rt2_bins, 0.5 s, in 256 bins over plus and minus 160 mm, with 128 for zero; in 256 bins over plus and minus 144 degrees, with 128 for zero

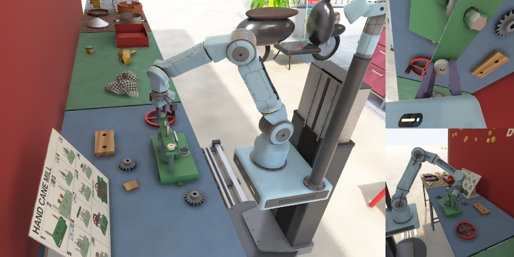R 530 -149 965, 2 -2 -100, 77 64 0, 26. Base. Camera 689 934 1650, -23 -79 -57, -97 24 5

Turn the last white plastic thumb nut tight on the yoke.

0 129 117 128 128 128 73 198 128 128 128
